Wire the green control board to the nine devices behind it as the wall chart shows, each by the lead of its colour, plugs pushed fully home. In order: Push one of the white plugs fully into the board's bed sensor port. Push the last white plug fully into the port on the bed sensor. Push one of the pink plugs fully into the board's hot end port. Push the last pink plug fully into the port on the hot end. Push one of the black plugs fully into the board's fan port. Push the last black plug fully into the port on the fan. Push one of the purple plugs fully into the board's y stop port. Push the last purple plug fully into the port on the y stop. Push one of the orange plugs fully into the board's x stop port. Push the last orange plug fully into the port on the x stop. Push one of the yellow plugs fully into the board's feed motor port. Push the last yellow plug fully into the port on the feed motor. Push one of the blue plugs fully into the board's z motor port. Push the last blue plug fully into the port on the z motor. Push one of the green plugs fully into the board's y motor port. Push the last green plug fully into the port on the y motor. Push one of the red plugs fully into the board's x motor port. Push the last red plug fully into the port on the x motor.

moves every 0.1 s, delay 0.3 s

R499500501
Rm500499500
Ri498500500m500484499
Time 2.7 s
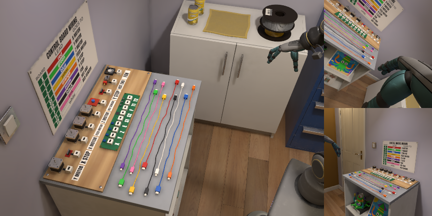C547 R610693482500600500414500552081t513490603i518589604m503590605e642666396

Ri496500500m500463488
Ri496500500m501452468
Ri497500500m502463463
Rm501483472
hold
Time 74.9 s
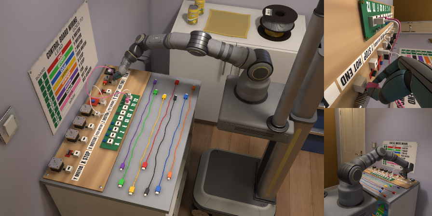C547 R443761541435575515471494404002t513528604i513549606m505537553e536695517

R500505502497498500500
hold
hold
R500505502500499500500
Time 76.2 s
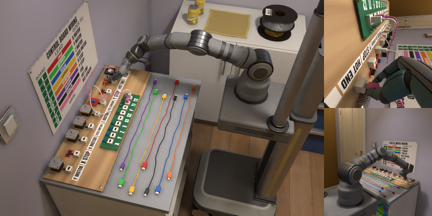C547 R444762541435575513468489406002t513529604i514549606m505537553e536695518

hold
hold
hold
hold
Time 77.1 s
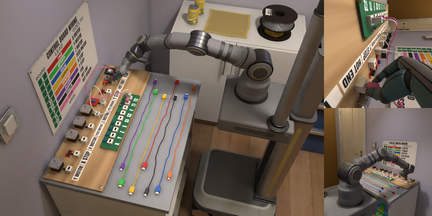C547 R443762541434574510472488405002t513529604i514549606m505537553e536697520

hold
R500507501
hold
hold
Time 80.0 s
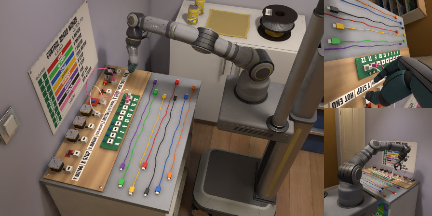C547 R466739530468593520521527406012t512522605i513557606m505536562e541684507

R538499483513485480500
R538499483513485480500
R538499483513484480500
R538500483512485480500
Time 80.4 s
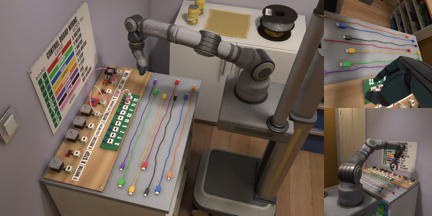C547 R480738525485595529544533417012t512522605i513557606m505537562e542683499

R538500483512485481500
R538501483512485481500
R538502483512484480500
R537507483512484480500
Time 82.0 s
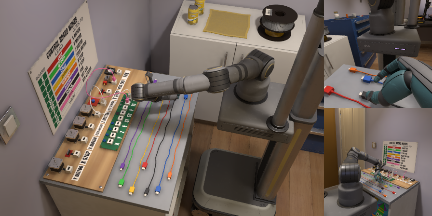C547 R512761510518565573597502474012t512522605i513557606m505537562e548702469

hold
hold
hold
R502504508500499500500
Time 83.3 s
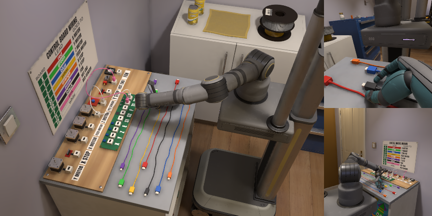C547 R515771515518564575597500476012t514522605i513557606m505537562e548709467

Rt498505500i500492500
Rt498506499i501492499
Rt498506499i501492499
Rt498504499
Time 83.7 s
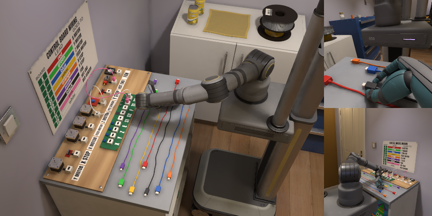C547 R515771515518564575597500476006t515525605i513550607m505537562e548710467

Rt498506498i501492498m500500499
Rt498511497i502488496m500500497
Rt498514496i502486495
Rm500500497
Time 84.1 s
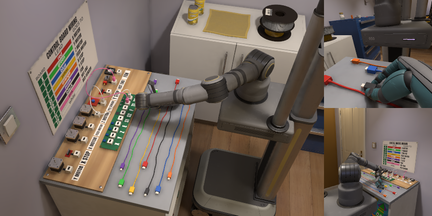C547 R515771515518564575597500476004t515525605i514547606m505537562e548710467

Rm500500497
hold
Ri502487495m500500497
hold
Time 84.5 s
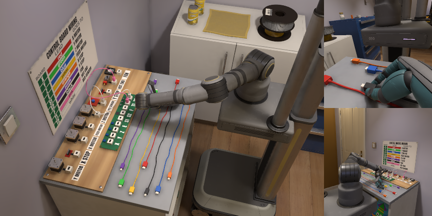C547 R515771515518564575597500476003t515526605i513546606m505537557e548710467

hold
R499487501499501501500m500500498
R498473501498502503500
R496463500495506507500t499512497i502488496m500500498
R494462500492510512500t499509498i501492497m500501498
R491464499490513515500t499508498i501493498m500501500
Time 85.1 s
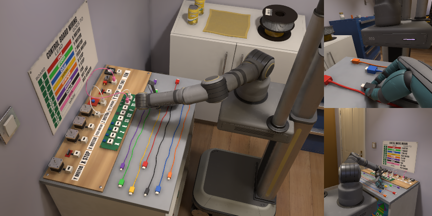C547 R514770515518564574597501476003t514526605i513546606m506537555e548708467

R490465500489514516500m500500501
R489466499488515517500t500508498m500499502
R488467498488515517500t501507498i501491497
R487467498488515517500
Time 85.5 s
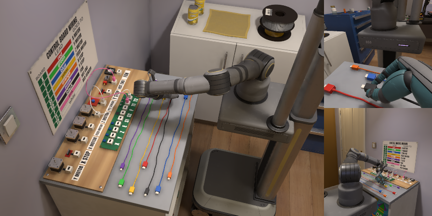C547 R512757514516574566593512464004t513526605i513547606m506538554e549697469

R486468497488515517500
R484470497488515518500
R481473496488515518500
R478477495489515518500
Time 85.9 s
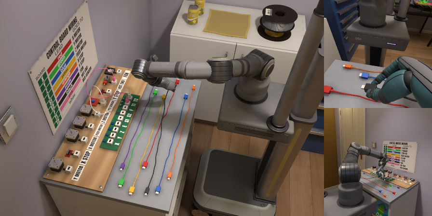C547 R508749513512583555584522450004t513526605i513547606m506537555e551687474

R475480494489515517500
R473485493488515517500
R471489492488515518500
R470493491488515518500t501509498m500500501
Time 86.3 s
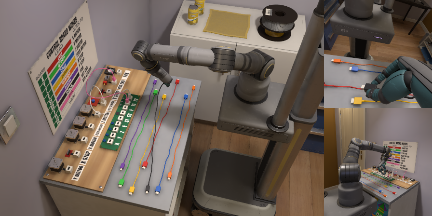C547 R502741511503590543569529434004t513525605i513547606m506537555e552681479

R470496491488515518500t501510497i501491497
R470498491488514518500t502511497i502490497m500501499
R470499491488514518500t502512497i502489496
R470499491488515518500t501512496i502487495m500500498
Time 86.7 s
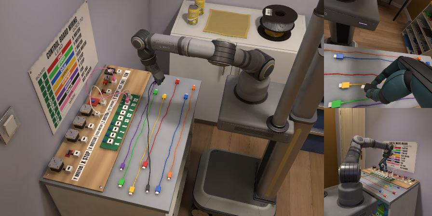C547 R491738507490595531549532419004t513526605i513547606m506537556e552678482

R470499491488515518500t501513496i502486494m500500498
R470500491488515518500i502486495
R470500490488515518500
R470501490488515518500
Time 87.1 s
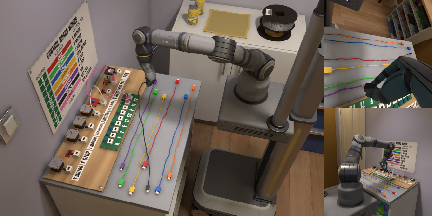C547 R483738505478595523532529410003t513526605i513547606m506537554e552676485

R470502490489515518500
R471506491489515518500
R472510491489514518500e502501497
R476516492488514518500e501502496
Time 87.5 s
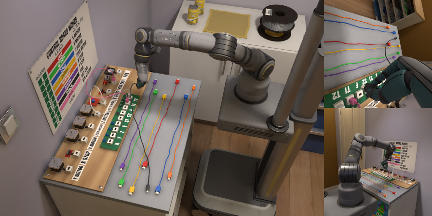C547 R471738501461591515509520402003t513526605i513547606m506537553e553674485

R480523493488514518500
R486532496490514516500
R491539498492512514500
R496542500495508509500
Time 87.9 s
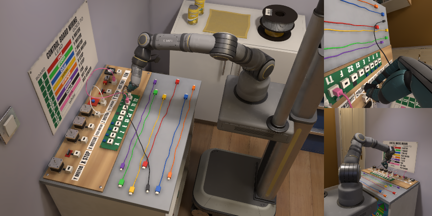C547 R463741498448585512493509401003t513526605i513547606m506537553e553675484

R499540501
R501528501t501512497i502488496
R501516501499501501500t501508498i502491497
Ri501492497m500500501
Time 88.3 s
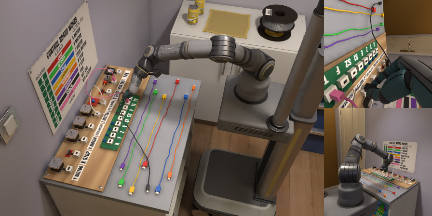C547 R460752497438578511481499402003t513526605i513547606m506537553e551678484

Rm500500502
Rt500507498
Rm500500502
R500500501
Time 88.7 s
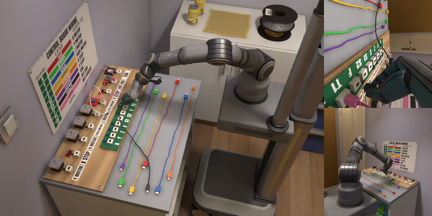C547 R460758497437577511480498402004t514526605i513547606m506537554e550679484

R500504500497503500500t500508498
R500507500495506501500t501509498
R500508500494507501500
R500507501494506501500
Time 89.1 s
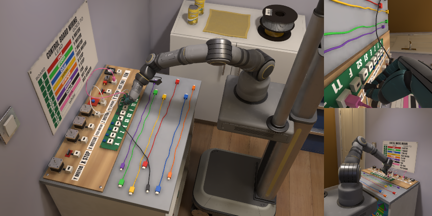C547 R460758497437577511479497402004t513526605i513547606m506537556e550680484

R500505500495508501500
R500504500496510501500
R500503501497502501500i502491497
R501503503497493501500t501510498i502489497m500500499e493507504
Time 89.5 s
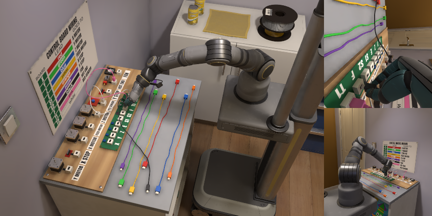C547 R460760497437577511472491404004t513526605i513547606m506537556e549680484

R500503504497493501500t502511497i502488496m500500498
R500503502498499500500t502512496i502486495
Rt502513496i502485494m500500498
R500503500499503500500t503514496i503485494
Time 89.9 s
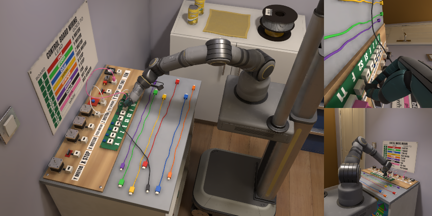C547 R460761497436577508473487405003t513527605i514547606m506537555e548681485

hold
hold
hold
hold
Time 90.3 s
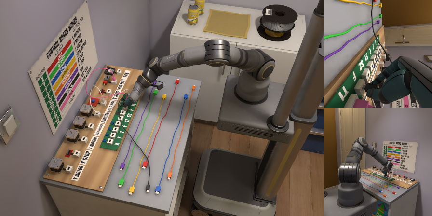C547 R460761497436576508471486405003t513527605i515547606m506538553e548681485

hold
R500503501499504499500t504515495i501484493
R499504501498509500500i501483493
R500505501497510500500
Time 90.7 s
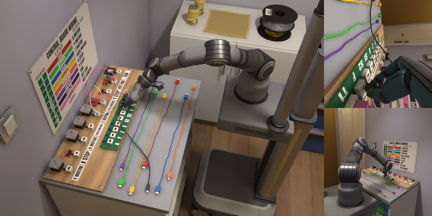C547 R460761497436576508470486406003t513527605i516547606m506537553e548681484

R500505502497508500500i498482492
R500505502496503501500t506515495i502483493
R499505502497498501500
hold
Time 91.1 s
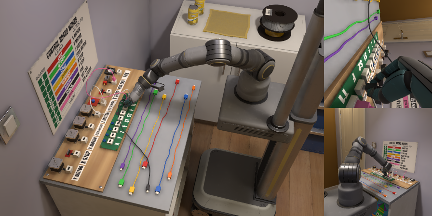C547 R460761497437576512462483409002t512527604i514547606m506537553e549680484

hold
hold
hold
hold
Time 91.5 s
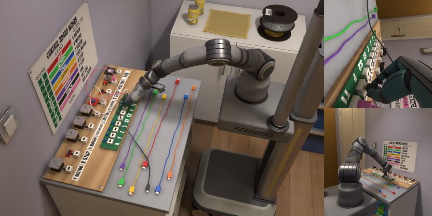C547 R460761497435576509464480409003t513527605i513547606m506537553e548681485

hold
R499505500502499499500t506516495
R498505499503498498500i503482493
R498505499503499498500t506517495
hold
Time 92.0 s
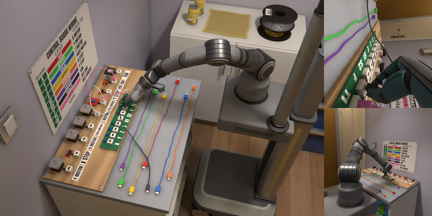C547 R460762497436576509464481409003t513527605i513547606m506537553e548681485

R499506500501499499500
R499506501500496500500t506515495i501481492
hold
hold
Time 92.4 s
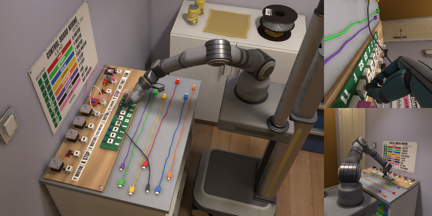C547 R460762497436576510465483408002t513528605i516548607m506537553e549681484

R499505500500498499500
hold
Rt507516495i503482493
hold
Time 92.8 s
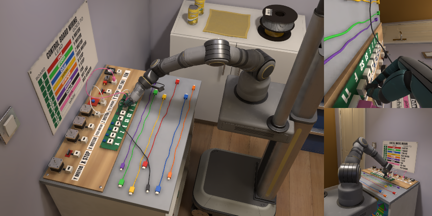C547 R460762497436576508468483407002t513527605i513547606m506537553e548681485

Rt508519493i504479490
R498507501t507521492i502474487
R498508501500499500500t507522491
R498509501i505476489
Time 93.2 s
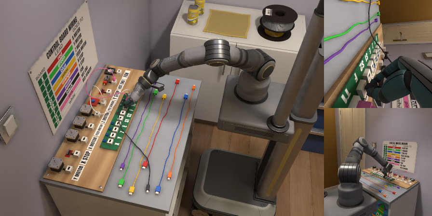C547 R460762497436576508468483407002t513528605i517547607m506537553e548681485

R498510500t508523491i505477489
hold
R499507500499499499500
hold
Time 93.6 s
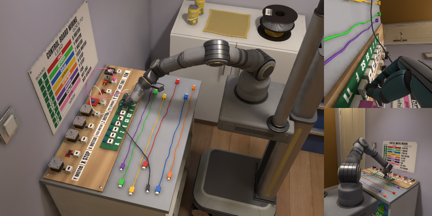C547 R460763497435576507469483407002t513528604i513547606m506537553e547682485

hold
hold
R499503499504498498500t508521492i505477490
R499500498508496497500t506515495i503483493
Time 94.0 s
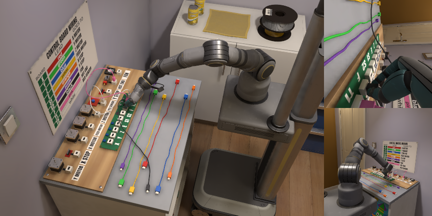C547 R460763497435576507469482406002t513528604i513547606m506537553e547682485

R498499498508496497500t502505499i501494498
Rt500499500i500501500
hold
R499501499501499500500t500499500i500502500
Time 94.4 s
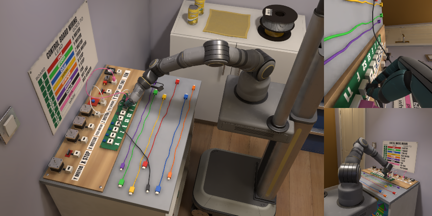C547 R460763497437577509472488405003t513527605i514547606m506537553e548682485

Rt500499500i500502500
R500500500t500497499i499506499m500500501
Rt500497499m500499504
Ri500503499
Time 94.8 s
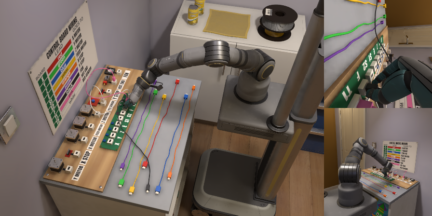C547 R460763497437577510473491404006t513524605i513549606m506537553e548682484

Rt500499500i500501500m500499506
R502497500t500502500
R509486496499500499500t500504500m500500504
R516472490497502498500t500500501i500503500e521477495
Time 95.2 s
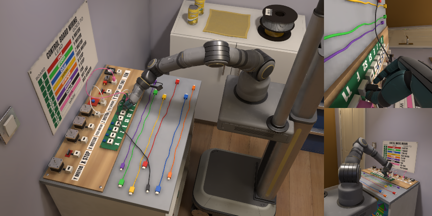C547 R460763496437577510473491404011t513522604i513554605m506536557e548682484

R519460484493505495500t500499500m500500502e529469496
R517455480488509491500e532467499
R513454476485512488500e531469503
R510455473483513486500e529472505
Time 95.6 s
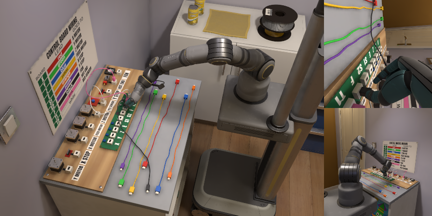C547 R463756494439578509471489405011t513523605i513556606m506536561e553676483

R509458468482513486500e528476504
R509463463482513486500
R510472458482514486500
R511481454482514486500
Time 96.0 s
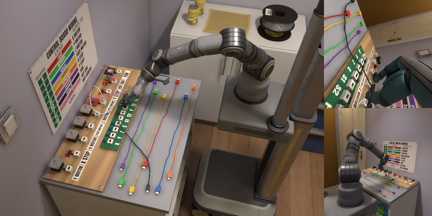C547 R468741484452588501455476414012t513522604i513557606m506536562e562667484

R512489451482514486500
R512494450482514486500
R513497450482514486500
R513499450482513486500
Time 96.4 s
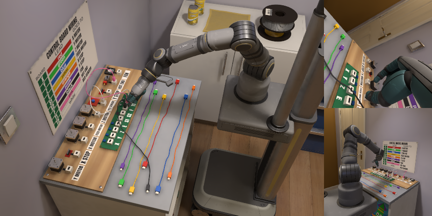C547 R472735469465593490438469427012t513522604i513557606m506536562e569663484

R513500450482513486500e509500491
R513500449481513487500e508502490
R513500449482514487500e508502490
R513500450482514486500e507502491
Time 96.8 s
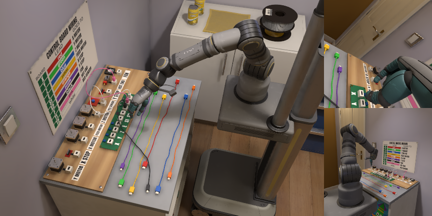C547 R476735452477594476424467444012t513522604i513557606m506536562e573662482

R513500450482514486500e506503491
R514501450482514486500e505504490
R514503450482514486500e504506488
R513507451482514486500
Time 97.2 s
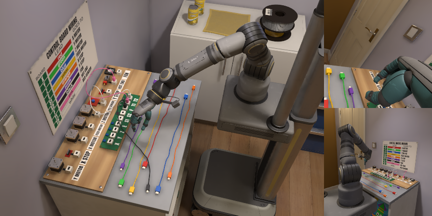C547 R479735438485591462413469460012t513522604i513557606m506536562e575662479

R512516456482514486500
R511527461482514487500
R509538470482513487500
R506546478482513487500
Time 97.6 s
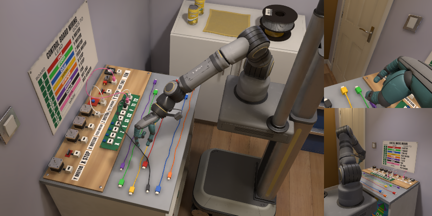C547 R484738420492583445404479482012t513522604i513557606m506536562e575665475

R504550485482514487500e493533469
R503552488482514487500e493535471
R503548491486511490500e494534474
R502541493490508493500e494530480
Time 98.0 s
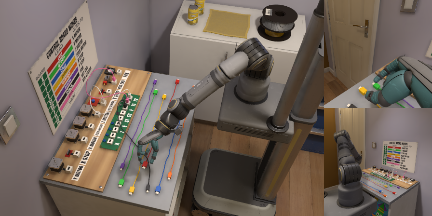C547 R486752411494572431400491499012t513522604i513557606m506536562e574673467

R502528496e496521487
Re498512493
hold
hold
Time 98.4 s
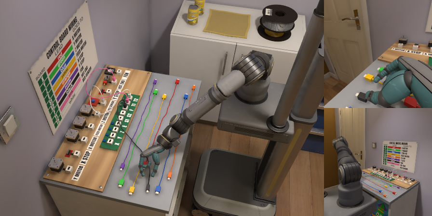C547 R487764409493564424400499508012t513522604i513557606m506536562e572682460

hold
hold
R499504493
R499510486500500499500
R499517483
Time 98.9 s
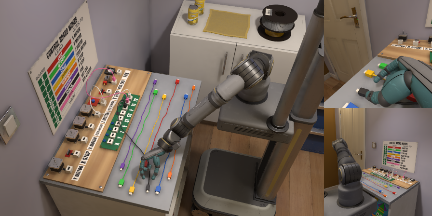C547 R487765408493564424400499508012t513522604i513557606m506536562e572683459

R499521487
R500517492
hold
hold
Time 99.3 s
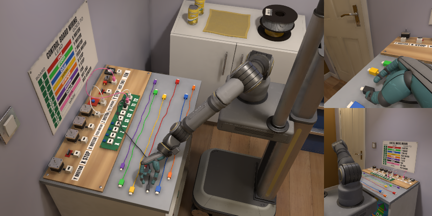C547 R487769404494564424400500508012t513522604i513557606m506536562e570687457

Rt500503500i500497500
Rt500505500i500495500
Ri500494500
Rt499504500i500494500
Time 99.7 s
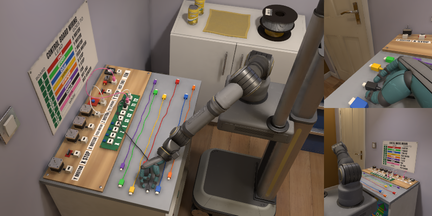C547 R487771403494564424400500509011t513522604i513557606m506536562e570690456

Rt499504500i500493499
Ri500493499
Rt499500500i500497499
Rt500504498i501494498
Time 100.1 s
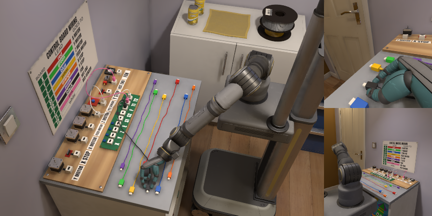C547 R487771403494564424400500509004t513527604i513551606m506536562e570690456

Rt500508497i501491497m500500498
Rt500511496i502489496m500500497
hold
Rt500510497m500500497
Rm500500497
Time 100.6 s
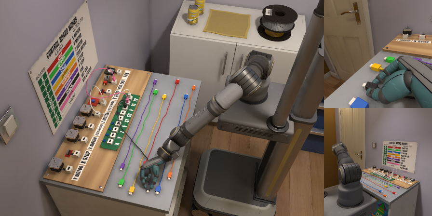C547 R487771403494564424400500508002t513528604i513549605m506536560e570690456

hold
hold
R503482504502499501500m500500497e508487503
R506463509504497503500e513471510
R507445520508493507500t500508498i501491497e516455520
